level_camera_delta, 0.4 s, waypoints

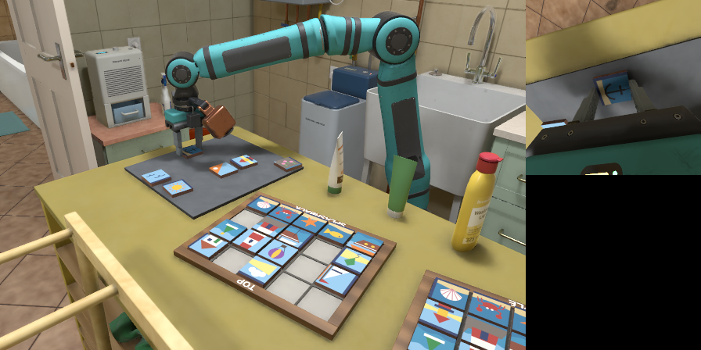R -207 483 1065, 0 100 0, 75 0 66, 54. Camera 507, 0 47 88, 100 -1 0

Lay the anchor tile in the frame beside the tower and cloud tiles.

R506470483500513500492
